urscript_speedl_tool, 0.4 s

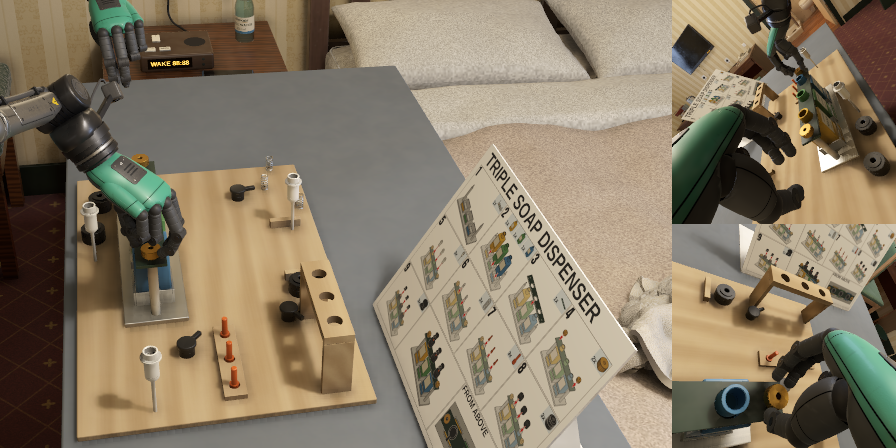R -218 764 1057, 0 100 0, 95 0 -31, 28, tips 15 25 124, 24 68 125, 6 69 125, -10 40 66, -22 39 60. L -323 698 1415, 18 95 -25, -35 30 89, 28, tips 15 -25 124, 24 -68 125, 7 -68 125, -10 -40 66, -21 -39 60. Base. Camera 902, 2 56 82, 100 -4 0

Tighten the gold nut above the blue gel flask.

speedl(in_tool([-0.002, -0.003, 0.002, 0.01, 0.01, -1.89]), a=5) # right
rq_move(180) # right
set_thumb([0.000, 0.000, 0.000]) # right
set_index([0.000, 0.000, 0.000]) # right
set_middle([0.000, 0.000, 0.000]) # right
set_ring([0.000, 0.000, 0.000]) # right
set_little([0.000, 0.000, 0.000]) # right
speedl(in_tool([0.000, 0.000, 0.000, 0.00, 0.00, 0.00]), a=5) # left
rq_move(181) # left
set_thumb([0.000, 0.000, 0.000]) # left
set_index([0.000, 0.000, 0.000]) # left
set_middle([0.000, 0.000, 0.000]) # left
set_ring([0.000, 0.000, 0.000]) # left
set_little([0.000, 0.000, 0.000]) # left
set_base([0.000, 0.000, 0.000])
